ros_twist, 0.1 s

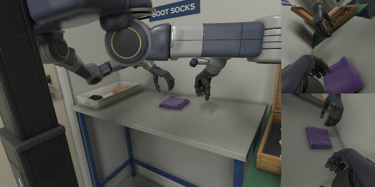R 522 -199 102, 0 1 -100, 61 79 0, 45, tips 15 17 124, 21 76 125, 4 77 125, -13 77 122, -28 79 109. L 588 52 90, 2 -19 -98, -7 98 -19, 54, tips 15 -12 124, 21 -81 125, 4 -81 125, -12 -82 122, -28 -84 109. Base. Camera -247 -522 384, 71 64 -29, 64 -76 -11

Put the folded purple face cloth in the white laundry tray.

right_twist: {linear: {x: 0.000, y: 0.000, z: 0.000}, angular: {x: 0.00, y: 0.00, z: 0.00}}
right_gripper: {position: 0.045}
right_thumb: {thumb_x: 0.000, thumb_y: 0.000, thumb_z: 0.000}
right_index: {index_x: 0.000, index_y: 0.000, index_z: 0.000}
right_middle: {middle_x: 0.000, middle_y: 0.000, middle_z: 0.000}
right_ring: {ring_x: 0.000, ring_y: 0.000, ring_z: 0.000}
right_little: {little_x: 0.000, little_y: 0.000, little_z: 0.000}
left_twist: {linear: {x: -0.010, y: 0.020, z: -0.008}, angular: {x: 0.00, y: 0.00, z: 0.00}}
left_gripper: {position: 0.054}
left_thumb: {thumb_x: 0.000, thumb_y: 0.000, thumb_z: 0.000}
left_index: {index_x: 0.000, index_y: 0.000, index_z: 0.000}
left_middle: {middle_x: 0.000, middle_y: 0.000, middle_z: 0.000}
left_ring: {ring_x: 0.000, ring_y: 0.000, ring_z: 0.000}
left_little: {little_x: 0.000, little_y: 0.000, little_z: 0.000}
cmd_vel: {linear: {x: 0.000, y: 0.000}, angular: {z: 0.00}}
